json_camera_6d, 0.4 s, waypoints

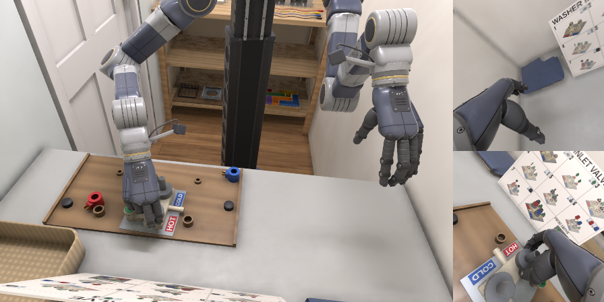R -173 144 739, -3 74 67, 25 66 -71, 39, tips 14 19 124, 24 73 126, 6 72 126, -10 42 57, -22 41 52. L 282 14 602, -5 75 65, -14 -65 74, 96, tips 15 12 123, 21 -106 124, 4 -106 125, -13 -107 122, -28 -104 102. Base. Camera 657, 4 -74 -67
{"right": {"position": [-0.173, 0.144, 0.739], "rotation": [0.967, -0.151, 0.207, 0.255, 0.655, -0.711], "gripper": 0.039, "thumb": [0.014, 0.019, 0.124], "index": [0.024, 0.073, 0.126], "middle": [0.006, 0.072, 0.126], "ring": [-0.010, 0.042, 0.057], "little": [-0.022, 0.041, 0.052]}, "left": {"position": [0.282, 0.014, 0.602], "rotation": [-0.988, 0.057, -0.142, -0.145, -0.654, 0.742], "gripper": 0.096, "thumb": [0.015, 0.012, 0.123], "index": [0.021, -0.106, 0.124], "middle": [0.004, -0.106, 0.125], "ring": [-0.013, -0.107, 0.122], "little": [-0.028, -0.104, 0.102]}, "base": [0.000, 0.000, 0.000]}

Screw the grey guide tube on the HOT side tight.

{"right": {"position": [-0.173, 0.143, 0.739], "rotation": [0.849, 0.374, -0.373, -0.528, 0.562, -0.637], "gripper": 0.024, "thumb": [0.017, 0.033, 0.122], "index": [0.023, 0.064, 0.124], "middle": [0.006, 0.066, 0.123], "ring": [-0.010, 0.042, 0.056], "little": [-0.021, 0.042, 0.051]}, "left": {"position": [0.282, 0.014, 0.602], "rotation": [-0.988, 0.057, -0.142, -0.145, -0.654, 0.743], "gripper": 0.096, "thumb": [0.015, 0.012, 0.123], "index": [0.021, -0.106, 0.124], "middle": [0.004, -0.106, 0.125], "ring": [-0.013, -0.107, 0.122], "little": [-0.028, -0.104, 0.102]}, "base": [0.000, 0.000, 0.000]}
